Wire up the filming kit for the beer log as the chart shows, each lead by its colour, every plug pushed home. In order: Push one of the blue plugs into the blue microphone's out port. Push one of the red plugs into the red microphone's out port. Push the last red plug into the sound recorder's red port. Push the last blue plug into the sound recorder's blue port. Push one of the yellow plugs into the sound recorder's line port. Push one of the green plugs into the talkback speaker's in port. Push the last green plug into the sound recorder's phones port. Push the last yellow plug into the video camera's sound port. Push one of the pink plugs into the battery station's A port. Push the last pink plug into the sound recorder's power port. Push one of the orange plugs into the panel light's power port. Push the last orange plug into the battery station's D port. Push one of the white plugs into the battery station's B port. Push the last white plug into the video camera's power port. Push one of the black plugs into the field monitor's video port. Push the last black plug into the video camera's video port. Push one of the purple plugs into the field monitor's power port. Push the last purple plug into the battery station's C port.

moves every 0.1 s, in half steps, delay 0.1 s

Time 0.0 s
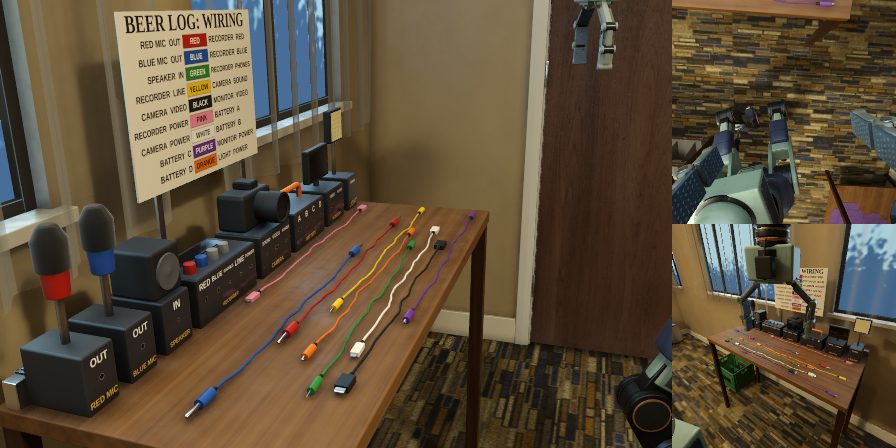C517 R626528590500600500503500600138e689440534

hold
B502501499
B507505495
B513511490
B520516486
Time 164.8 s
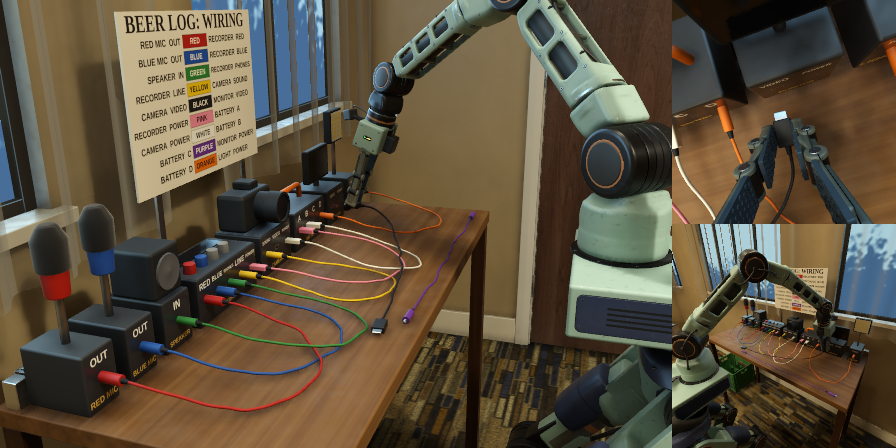C517 R508599624469594512539501592020e581492558

R491504504
hold
hold
R500500500
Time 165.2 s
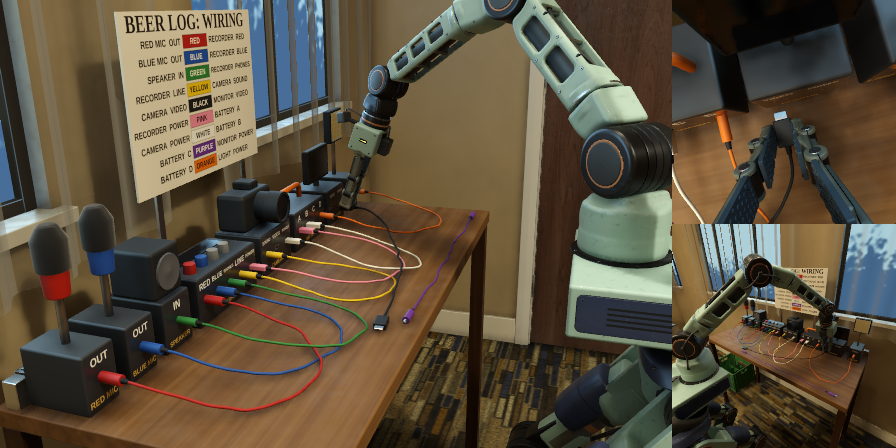C517 R505600625468594512535500594020e580495560

R497502504
R494502507499498498500
R493502508
R490500507
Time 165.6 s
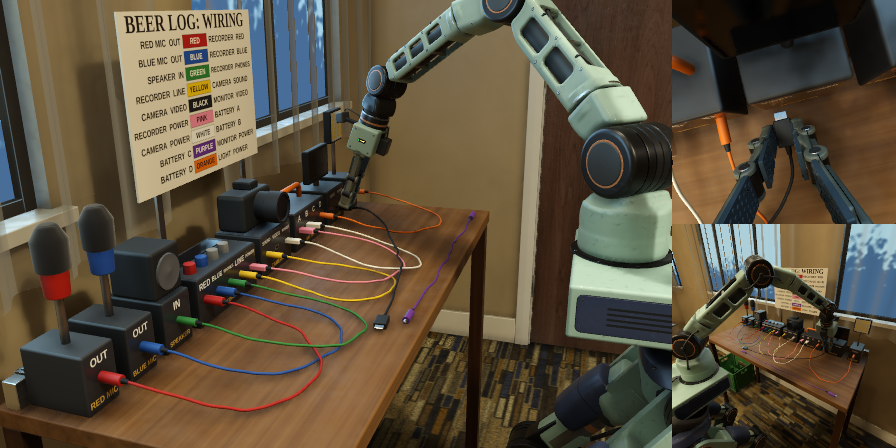C517 R504600626469594512534500594020e579496560

R491500504
R489500505
R489500505
R491500504
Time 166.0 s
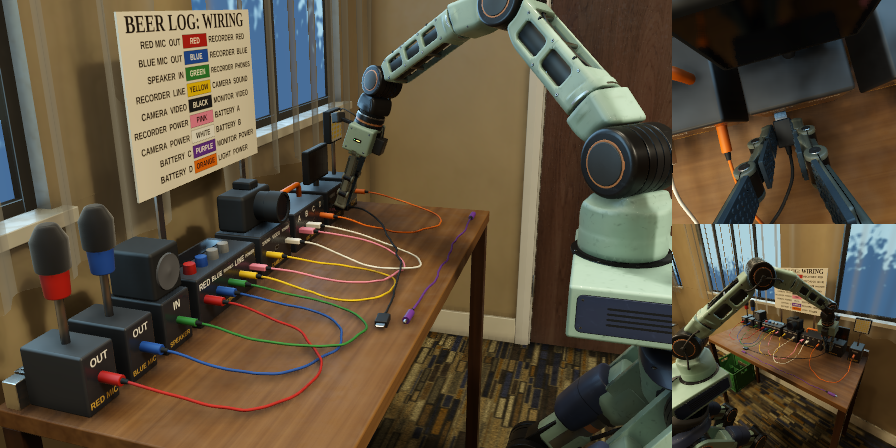C517 R502600628469594511534500594020e577497561

R487502506
R485502505
R483502506
R480502505
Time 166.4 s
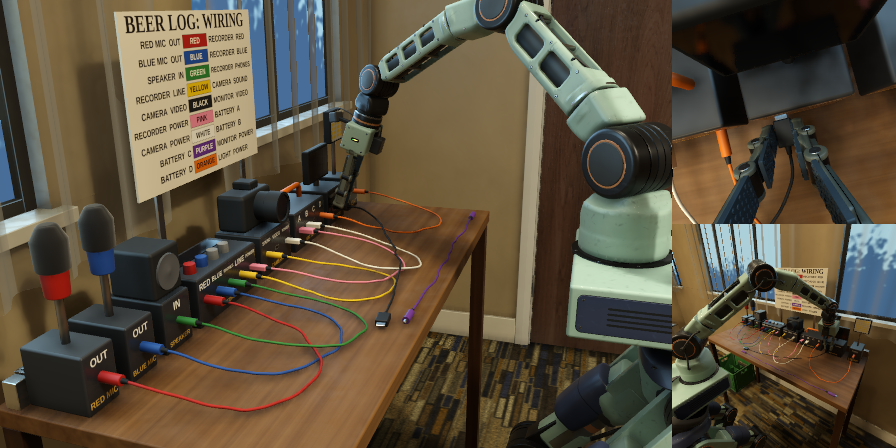C517 R501600628470595511534500594020e576499562

R477502507
R475502508
R477502507
R471502509
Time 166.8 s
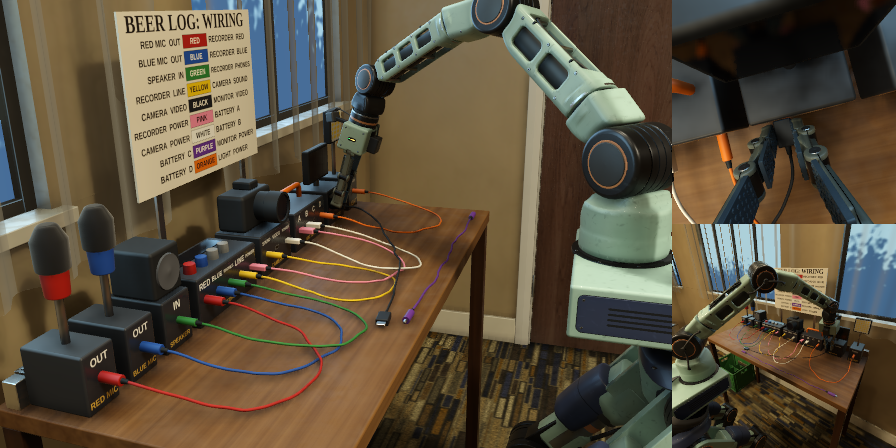C517 R500600629471595511534500594020e574500562

R497502499502500504500
hold
hold
hold
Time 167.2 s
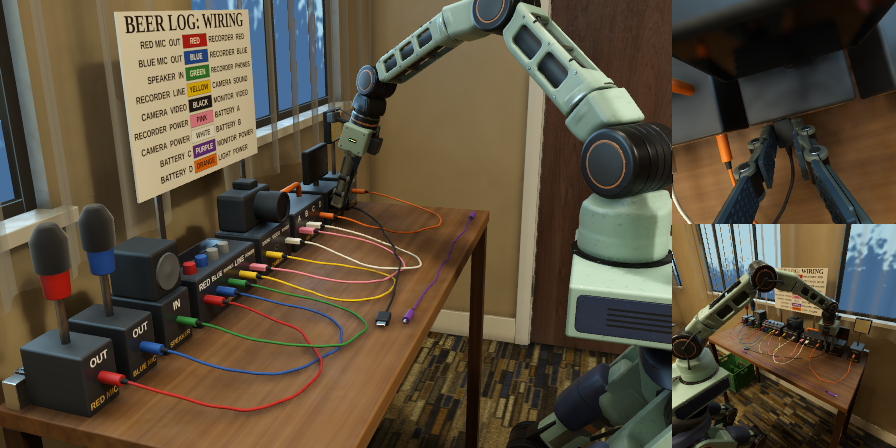C517 R500600629470595511535500594020e575499562

R496500500
hold
R496500500501498502511
hold
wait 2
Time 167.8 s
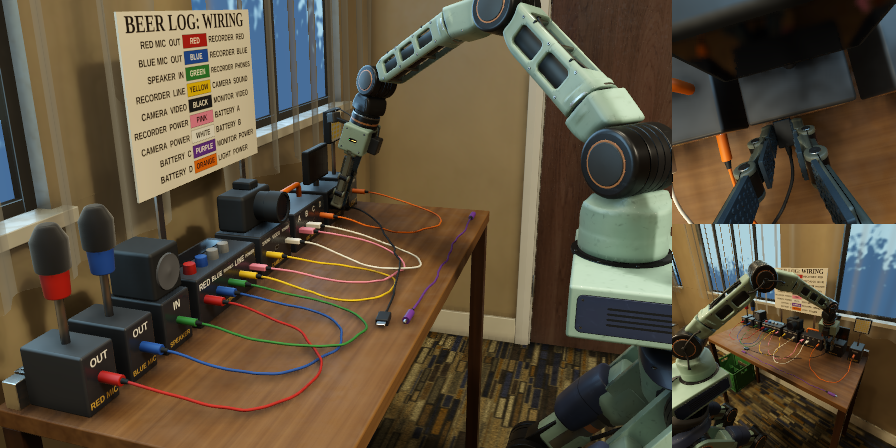C517 R500600629470595511534500594020e575500562

hold
R499500498
hold
hold
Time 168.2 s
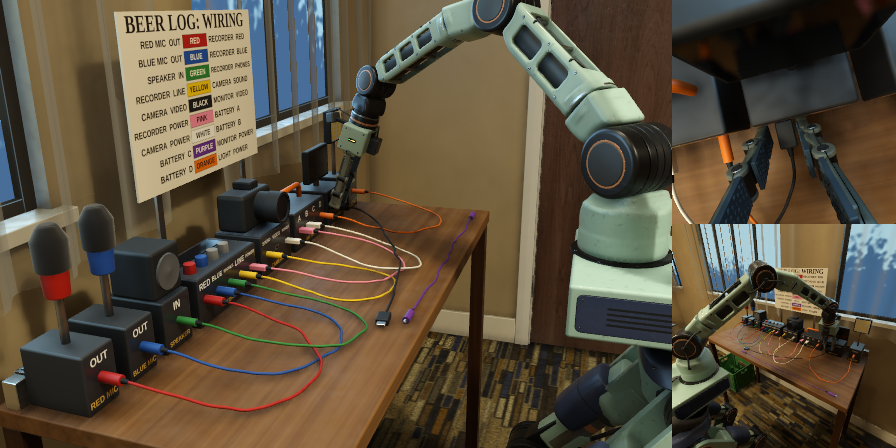C517 R499600628469594511534500594031e575500562

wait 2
R507490497500496500500
R515478490500492500500
R524466475498486501500
R526462457498478501500
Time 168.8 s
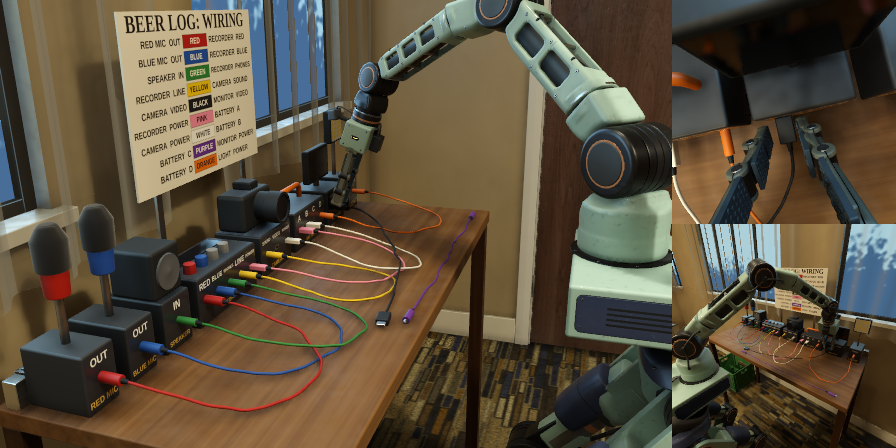C517 R501598628469594511531500595031e577498561

R528462433500470500500
R524468411500464500500
R519480391498460501500
R515490378498456501500
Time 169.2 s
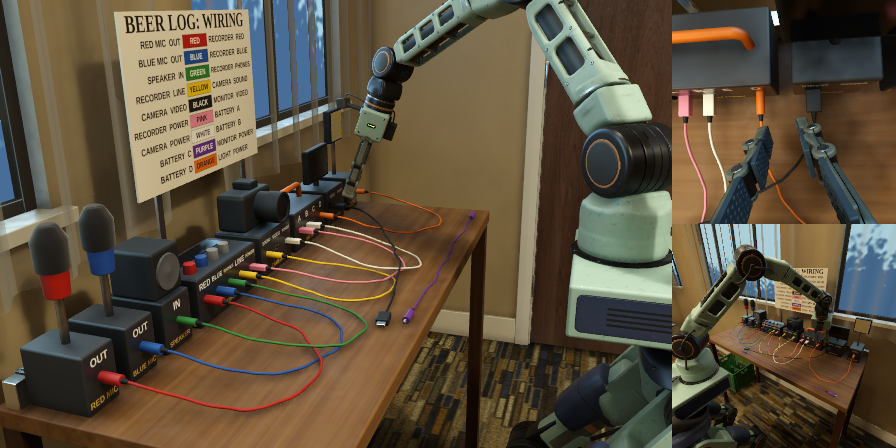C517 R507590613467594504510499599031e586488555

R511494371498454501500
R510494371497452499500
R510494373497454499500
R511496375497456499500
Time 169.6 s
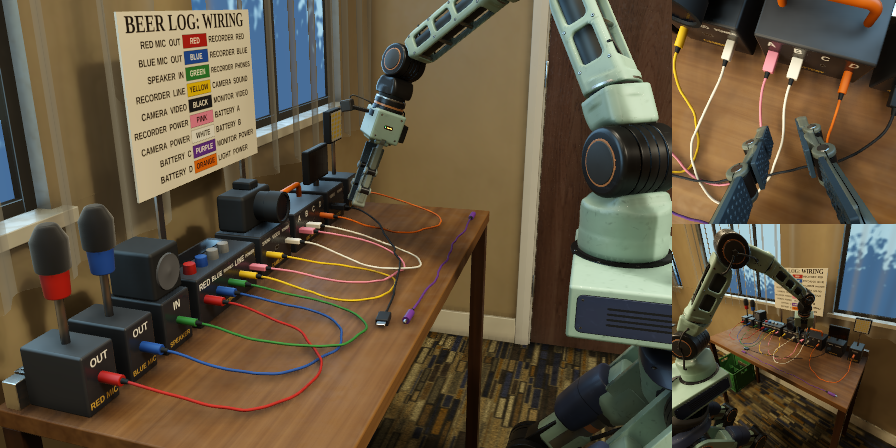C517 R510589586467594492476499597031e593479546

R511500375497456499500
R512506372497456499500
R511510371498456501500
R511514369498456501500
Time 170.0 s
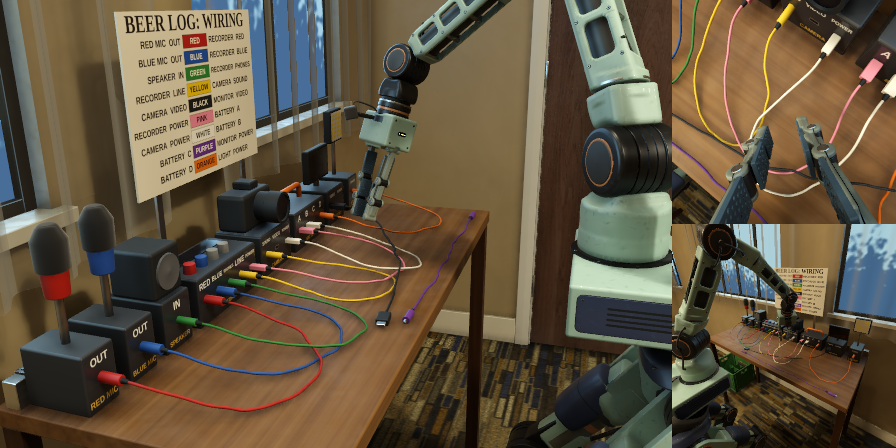C517 R513589559472594482446500584031e596474537

R511516371497458499500
R513518374497458499500
R512518372498458501500
R512516377498460501500
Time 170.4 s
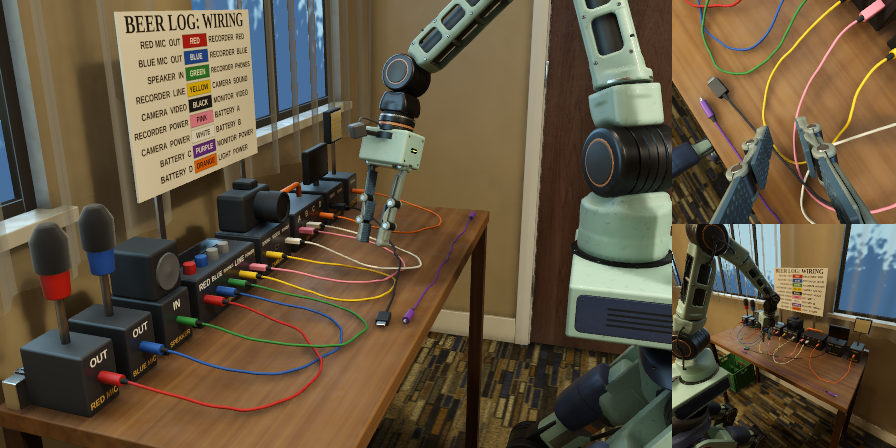C517 R516593530479594474422500562031e595471531

R510514391497464499500
R507512412498470501500
R506508437498478501500
R504504463500488500500
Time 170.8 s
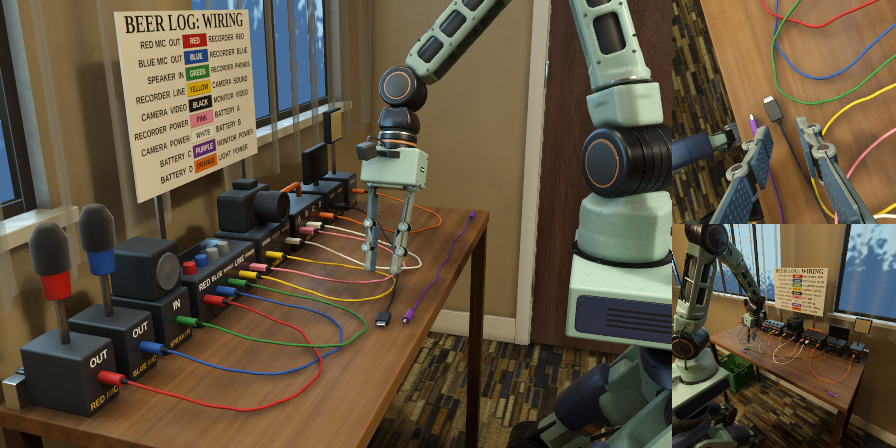C517 R519596507487594469408500539031e592471528

R502502481
hold
hold
hold
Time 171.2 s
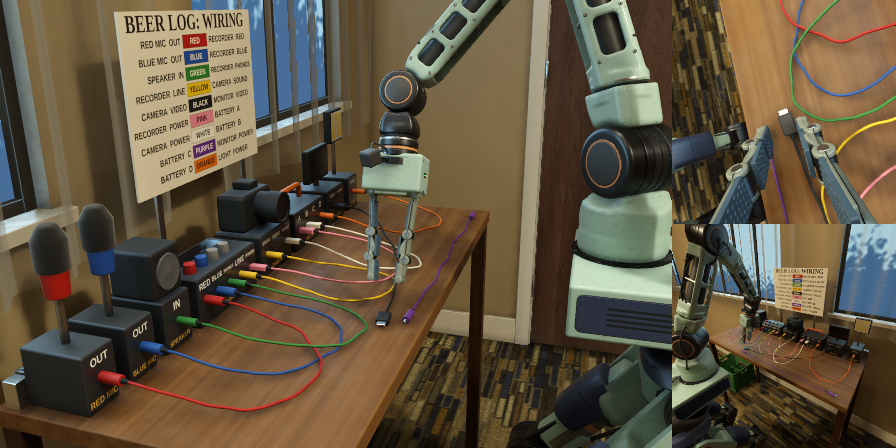C517 R519597501489594468406500534031e591471527

hold
hold
R496516497500496500500
R495534494499492498500
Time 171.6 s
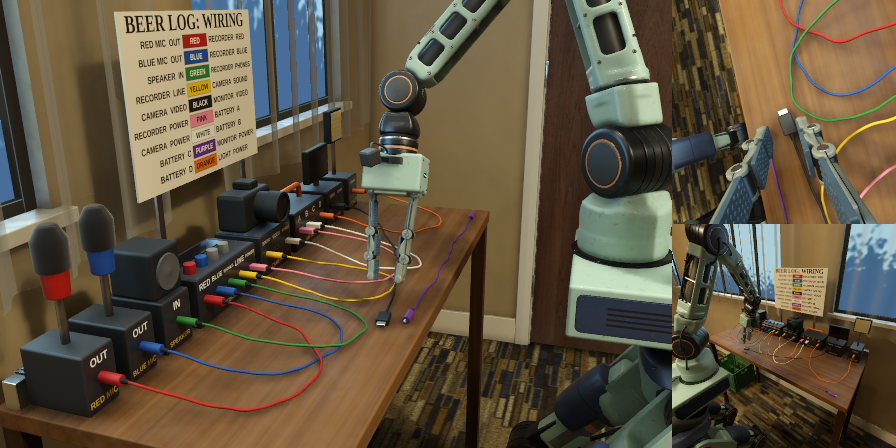C517 R519597502489594468406500533031e591471527

R493550490499490498500
R493558490500490500500
R495552494
R497538499501498502500
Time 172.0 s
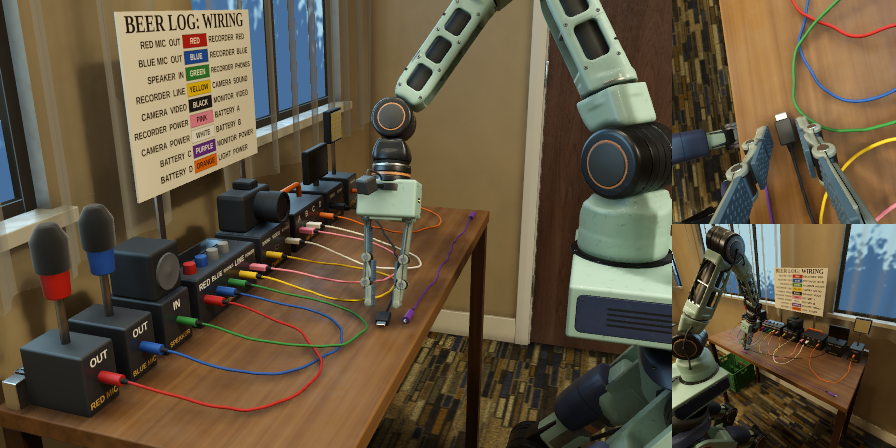C517 R518608500492594466404501526031e581477535

R501520502
hold
R502500499
R502500499500500500469
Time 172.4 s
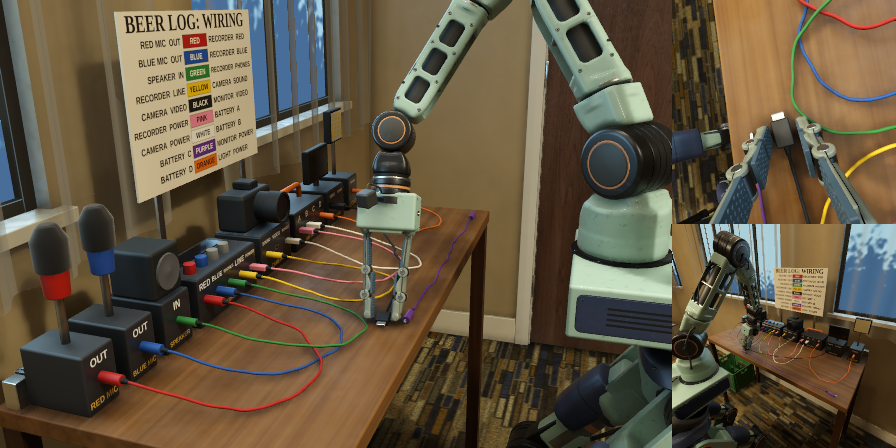C517 R517612500491594467403500526031e578479538

R500500500
hold
hold
hold
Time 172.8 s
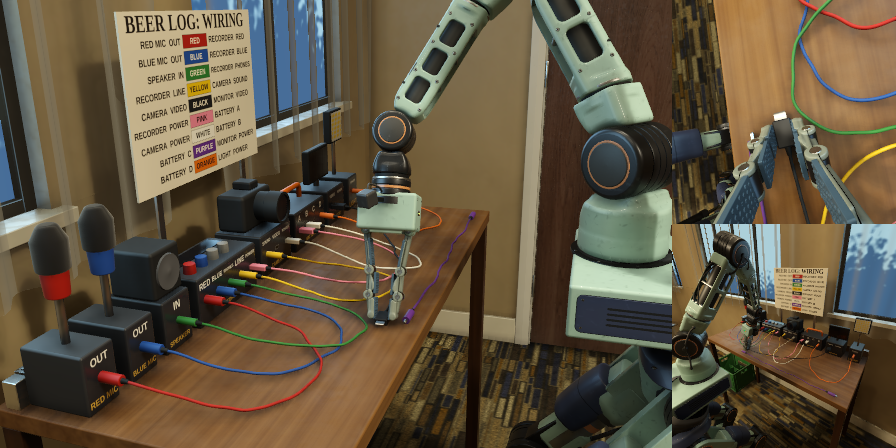C517 R517612500491594467403500526020e578479538

hold
hold
hold
R493490503500504500500
R483478506500510500500
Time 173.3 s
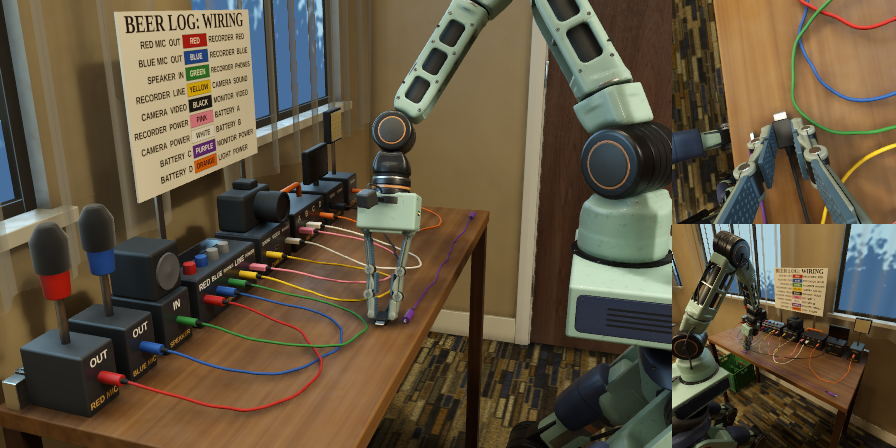C517 R517612500491594467403500526020e578479538

R472464511499518498500
R458454520500526500500
R447448532500538500500
R434448543500550500500
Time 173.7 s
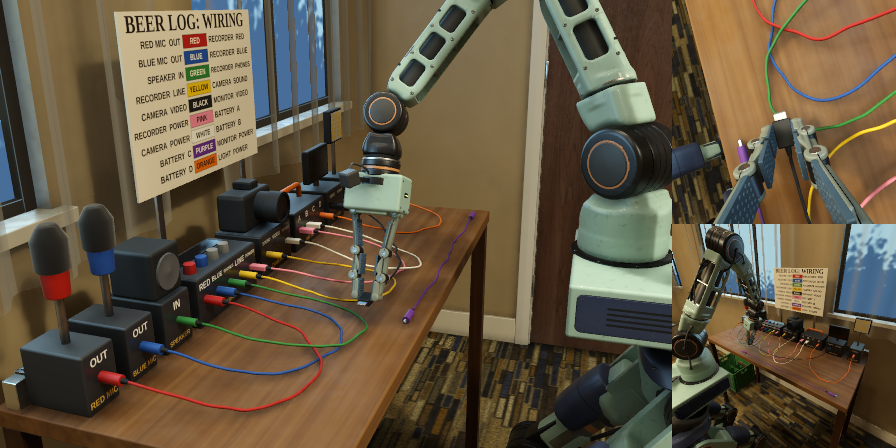C517 R510603503486594469409500542020e581476534

R431460551500556500500
R431472555500558500500
R430482562500562500500
R432490566500564500500
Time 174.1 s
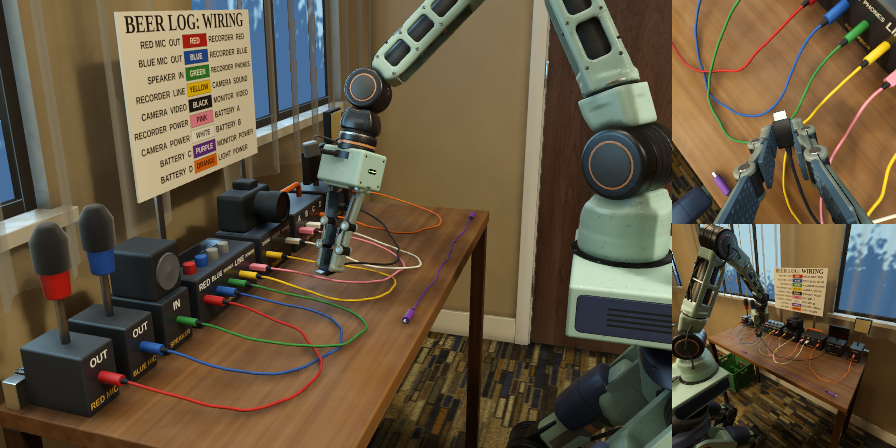C517 R495595515475594477435501576020e581474528

R443496571503564501500
R456498579503566501500
R472504582503564501500
R488512586502562499500
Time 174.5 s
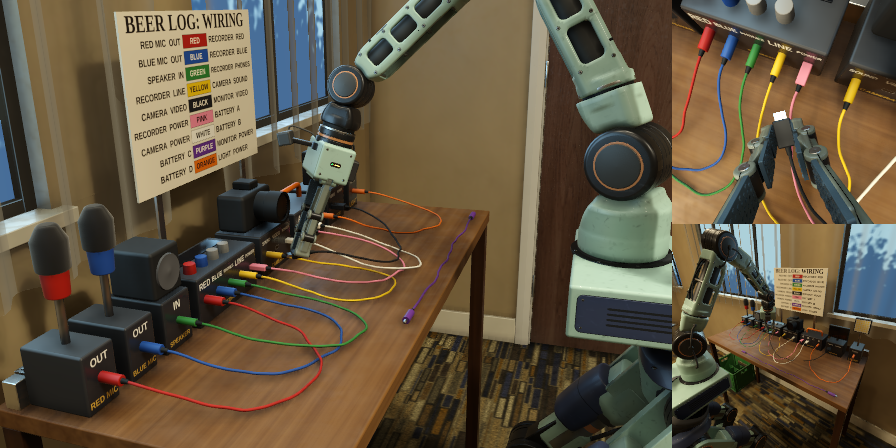C517 R483594531467594492479501598020e575475525

R496518588502560499500
R497524586503554501500
R495524569503542501500
R491520551502532499500
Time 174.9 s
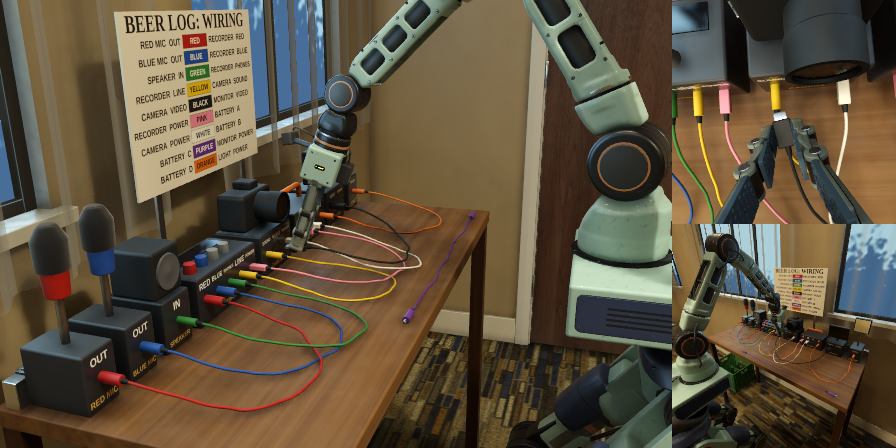C517 R481598549467594507522501598020e570477523

R489516532502522499500
R488514517502512499500
R492506506
R496502502
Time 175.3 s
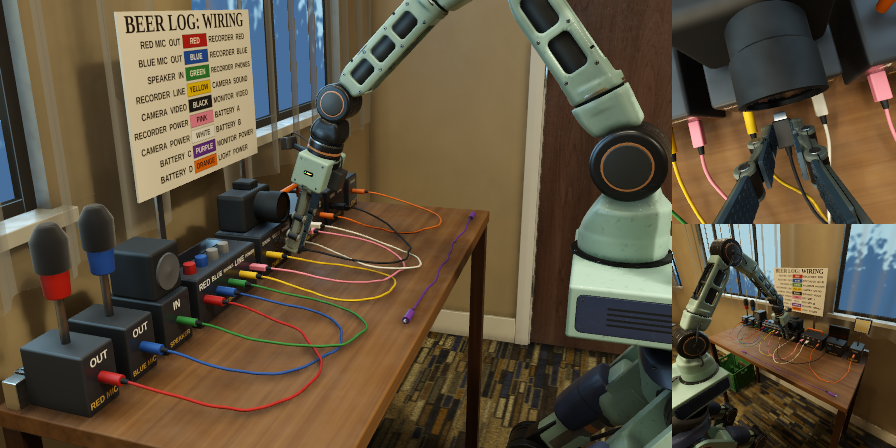C517 R479601555468594512535500594020e564480522

hold
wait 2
R497500504
R495500509
R494500510
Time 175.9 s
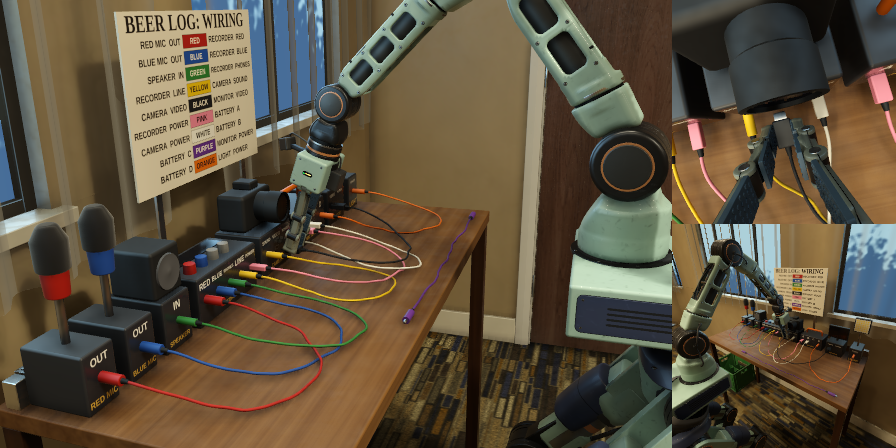C517 R478601556468594512535500594020e563481522

R493500508
R492500506
R491500504
R488500503
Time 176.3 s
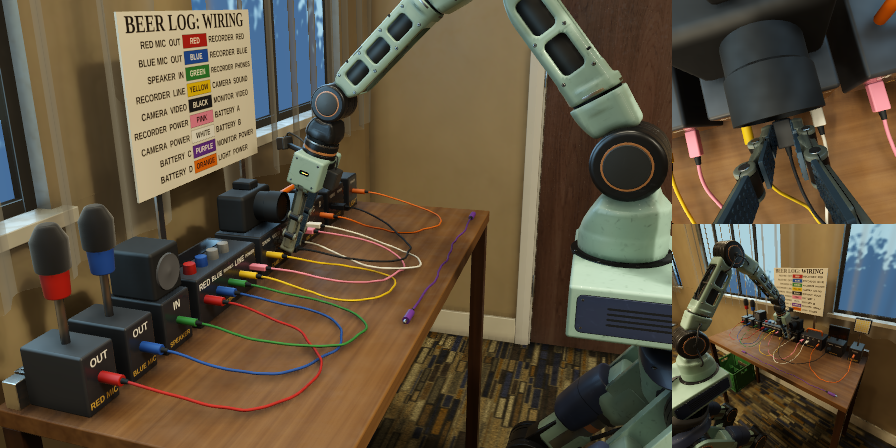C517 R477601558468594512535500594020e562482524

R488500503
R488500503
R487500504
R483500506
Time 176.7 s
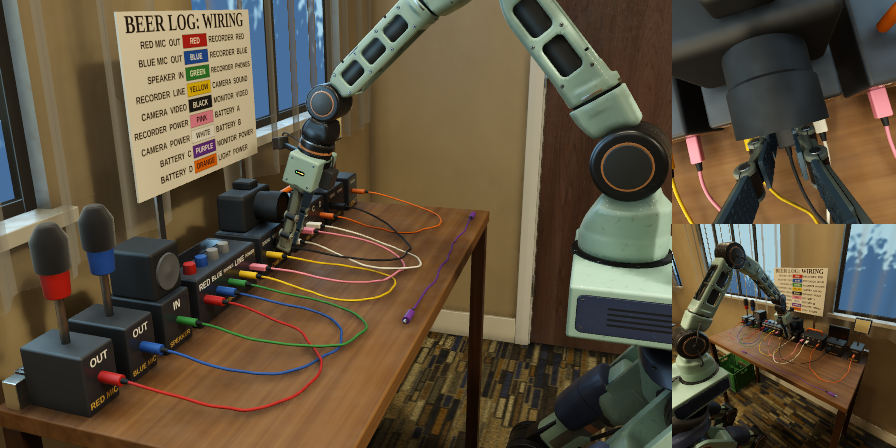C517 R475601558469594512535500594020e561483524

R481500507
R477500509
R476500509
R477500509
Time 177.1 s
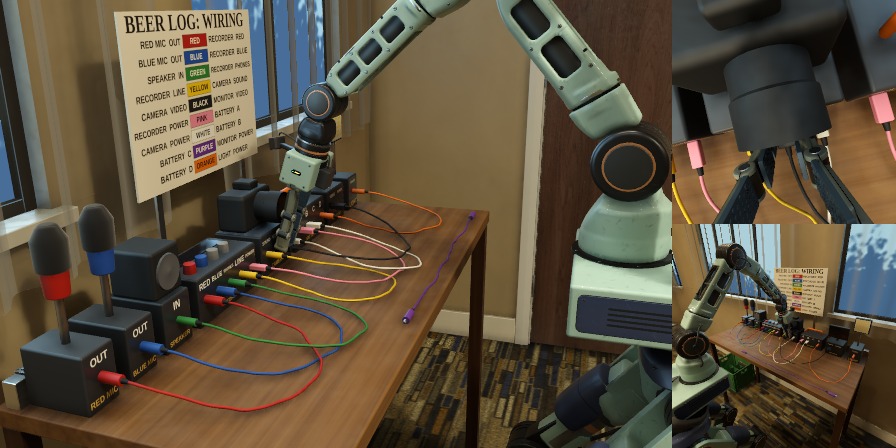C517 R474601559470595511535500594020e559484525

R474500510
R498502501501500502500
R498502501502500504500
hold
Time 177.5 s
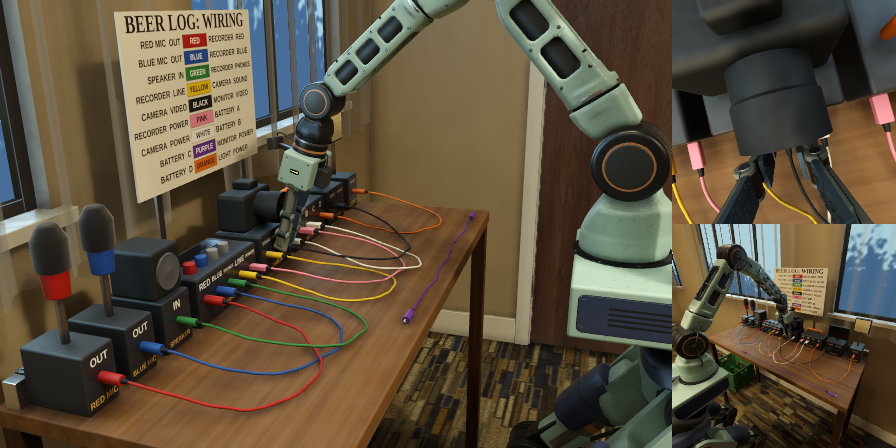C517 R474601559471595511535500594020e559484525

hold
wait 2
R500500500
hold
hold
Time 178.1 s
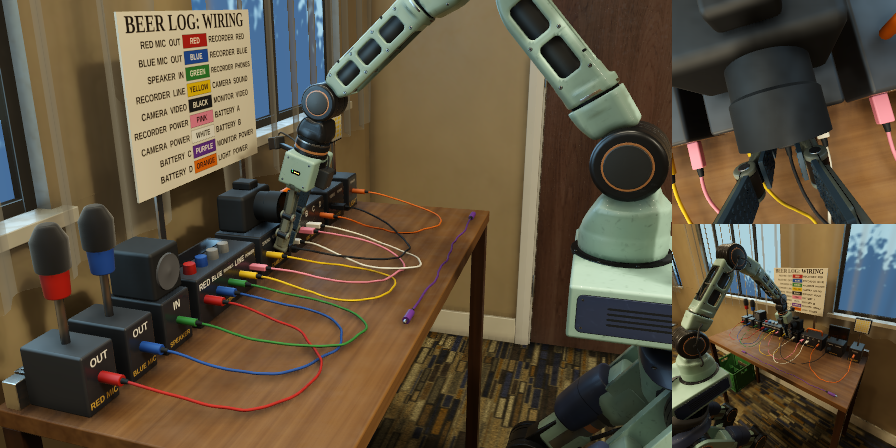C517 R474601559470595512535500594020e560484524

hold
R500500500500500500511
hold
hold
hold
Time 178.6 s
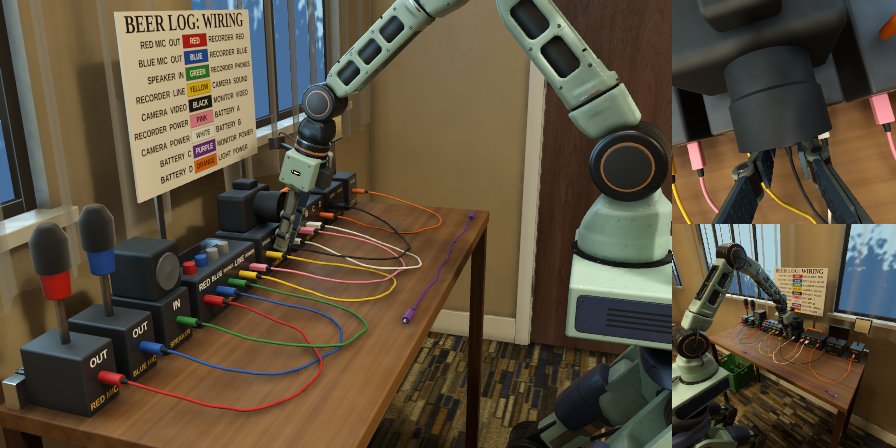C517 R474601559469595512535500594027e560483524

hold
hold
R506490499501504502500
R517476499500508504492
R537462504501516502500
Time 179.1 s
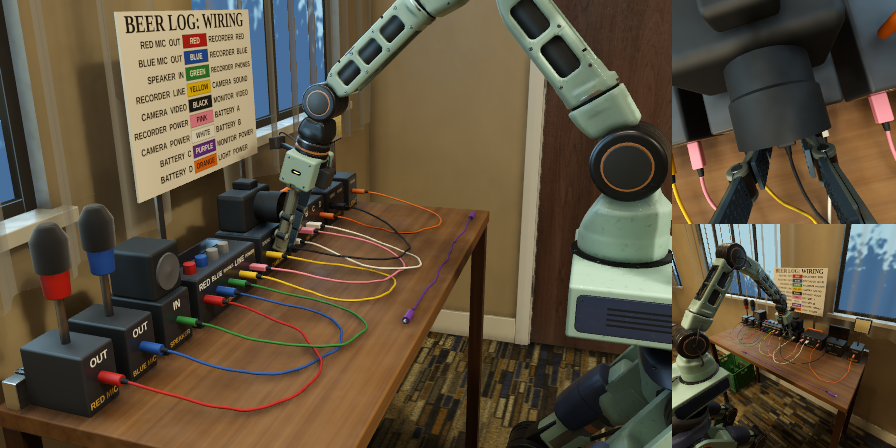C517 R474601559469594512536500593031e560483524

R559458516500526500500
R579464536500536500500
R596472556500542500500
R602482571500546500500
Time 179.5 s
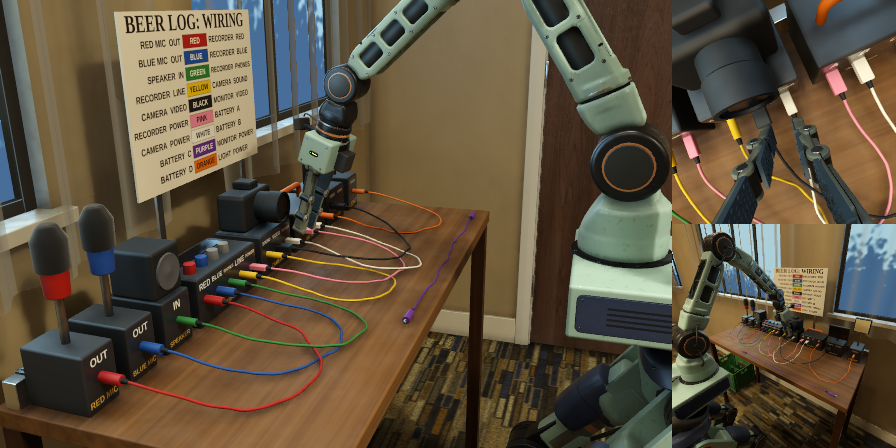C517 R487592563470594518553500585023e570476518

R609490581502550499500
R611494584501550497500
R608496583499550498500
R608498583501548497500
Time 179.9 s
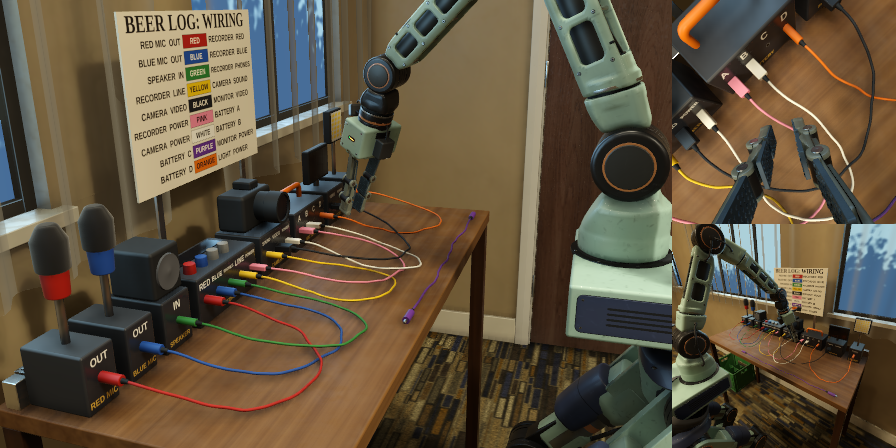C517 R510589579478594528580501560023e578471516

R610500583502548499500
R608506582502548499500
R611510584501548497500
R606514583501544497500
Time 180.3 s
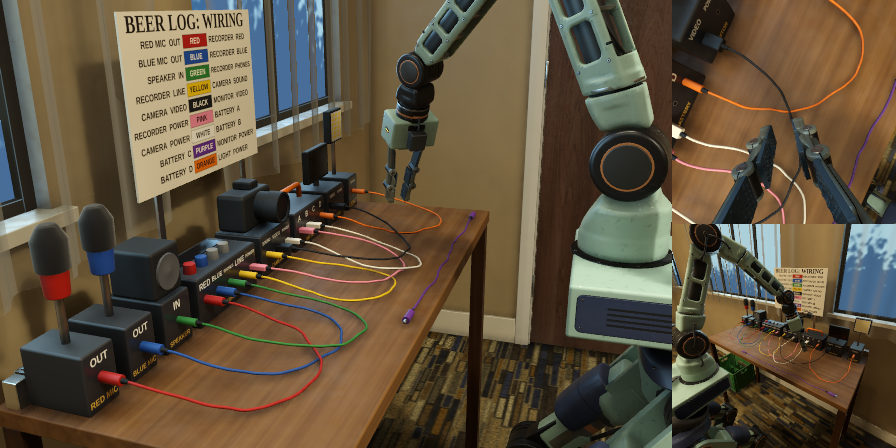C517 R534590597490594534596501527023e581471518

R608518582502544499500
R609518581502546499500
R604516579502544499500
R596516572502540499500
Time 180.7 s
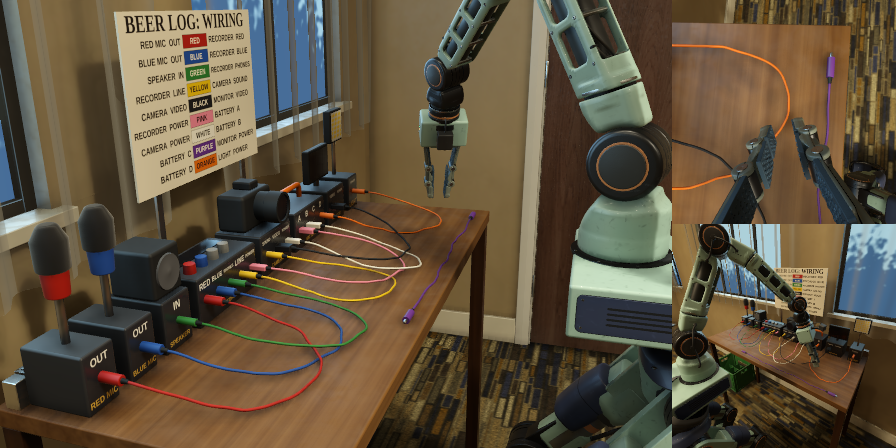C517 R558593615502594535600500492023e579474526

R582514561502534499500
R558510543502524499500
R535506528502514499500
R515502513
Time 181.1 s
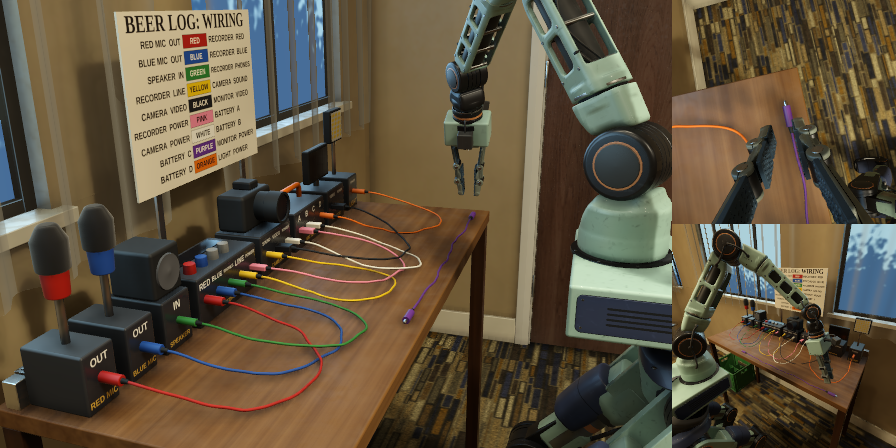C517 R575596629511594533594500467023e577479536

hold
hold
R499500498
R500502500
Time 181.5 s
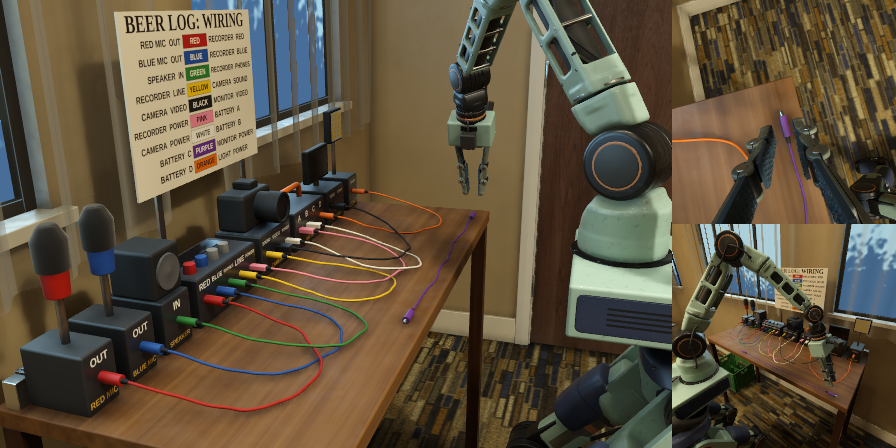C517 R577597630512593533594500465023e577480537

R499514503
R498530505
R500548509497500499500
R500558509
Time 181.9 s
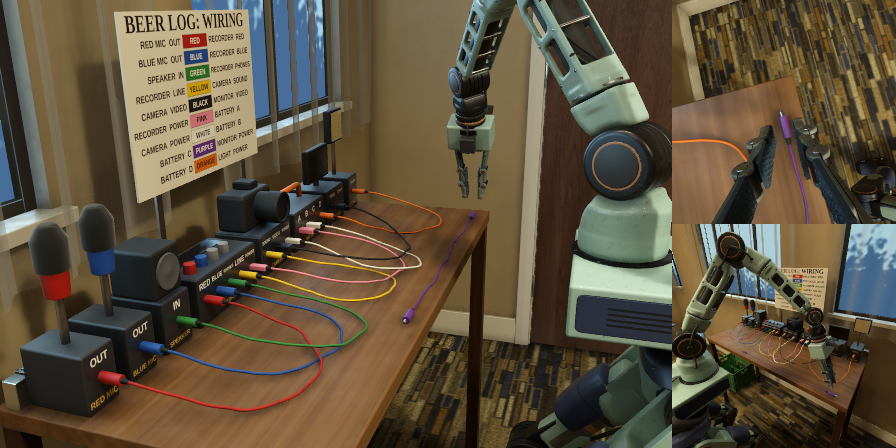C517 R577600631512593534594500465023e575481539

R499554507
R499538503
R500520500
hold
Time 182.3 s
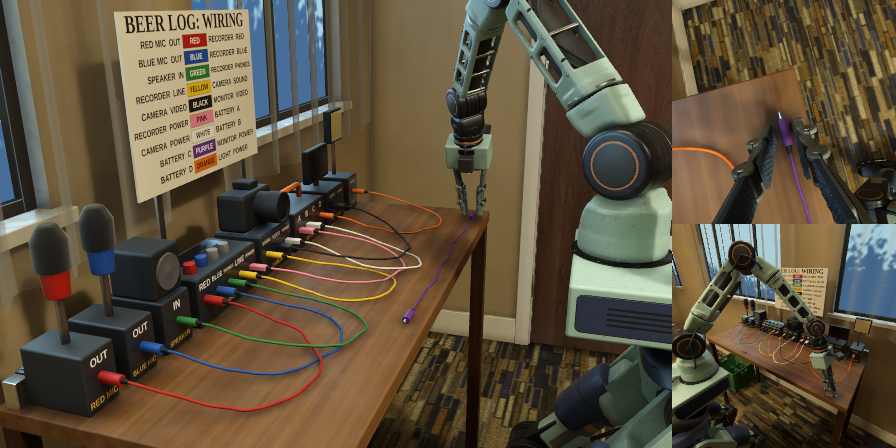C517 R577611632513594532594499465023e572487545

hold
R500500500501500502477
R500500500
hold
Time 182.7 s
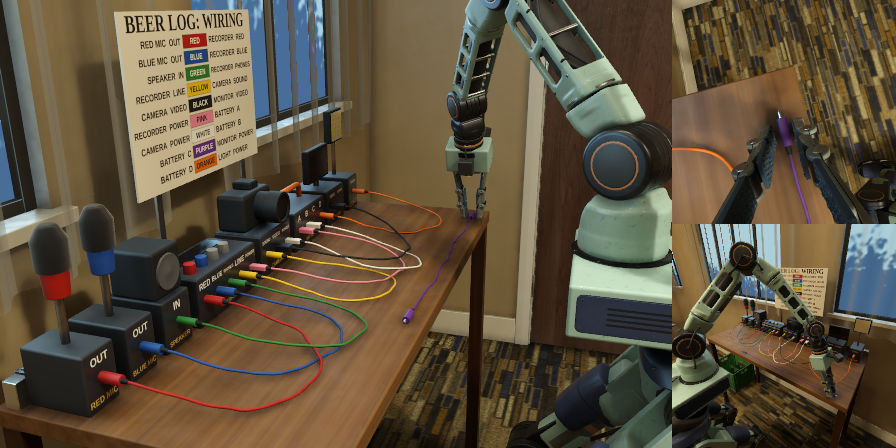C517 R577612632512594533594500465022e572487546

hold
hold
hold
hold
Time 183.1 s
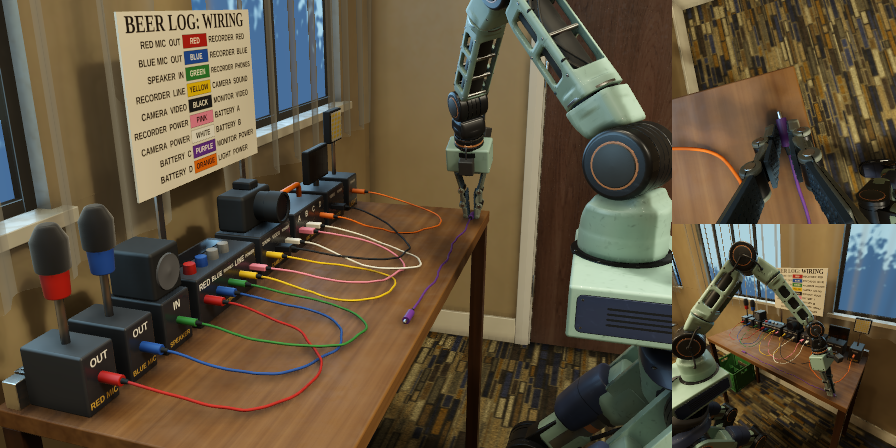C517 R577611632512594533594500465011e573487546

hold
R493492503500498500500
R483482506500492500500
R469468510500484500500
R456458514500478500500
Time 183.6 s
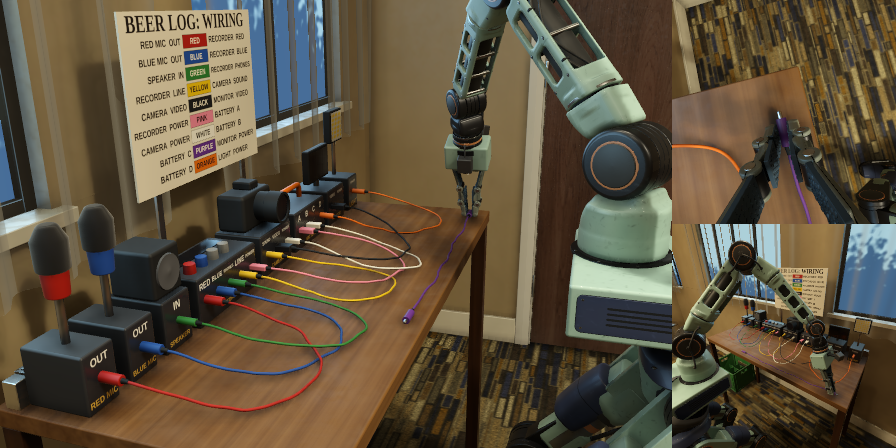C517 R575610633511594533594500467011e573486545

R441452515499468498500
R428452517500456500500
R423464510500450500500
R420478505500446500500
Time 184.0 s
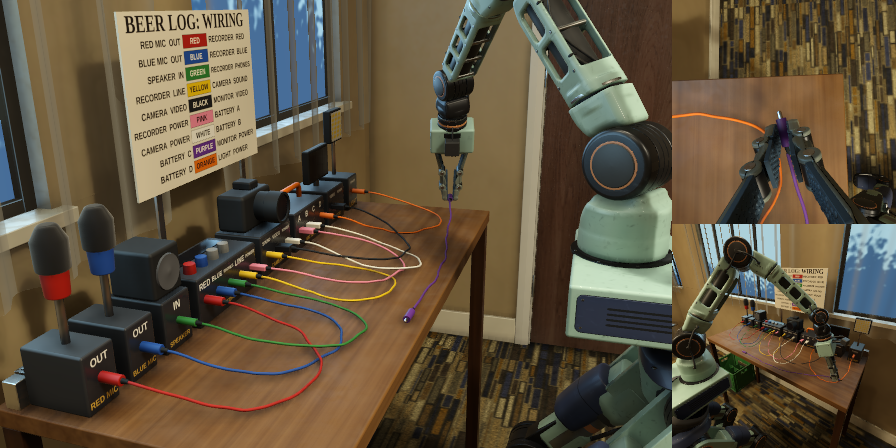C517 R563600636503594535600500491011e576483543

R418490499500440500500
R417500498499436503500
R419504497499436503500
R418504495499438503500
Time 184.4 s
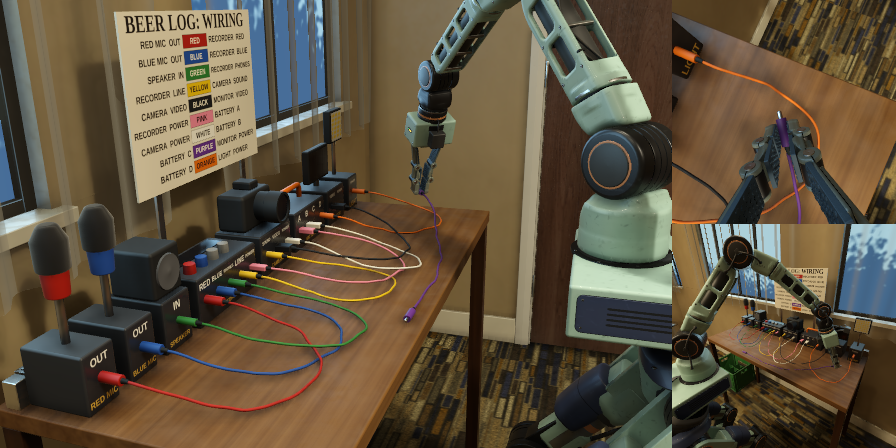C517 R545597636488594533593499536011e581483547

R420502494499440503500
R420504496500440500500
R420508498500442500500
R425512500499450503500
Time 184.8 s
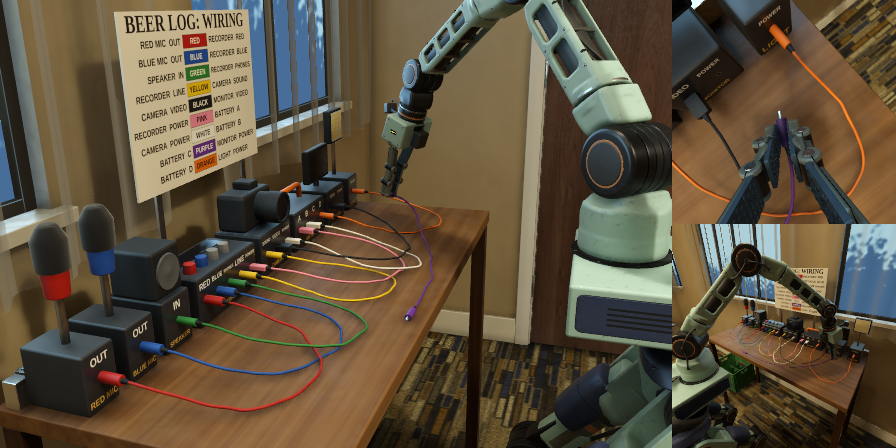C517 R527597635475594523567499574011e584488555

R436514504499460503500
R449512504501470502500
R462512505501480502500
R478510506501490502500
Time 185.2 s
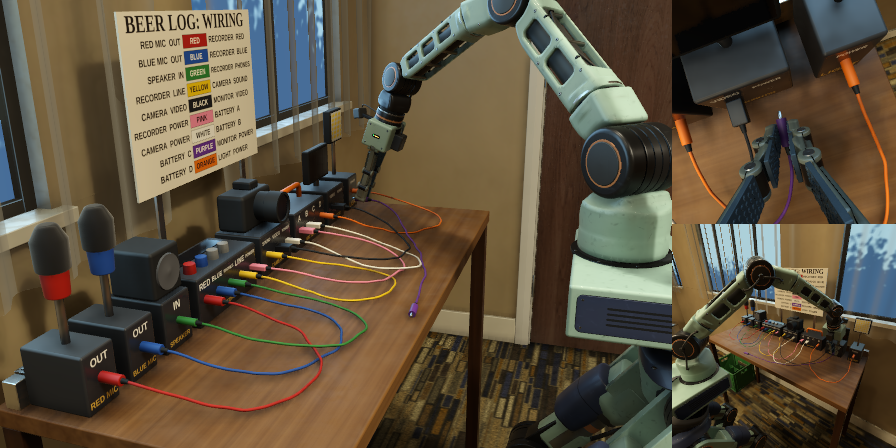C517 R512600636469594514540500592011e582497563

R490506502
hold
hold
R500500500
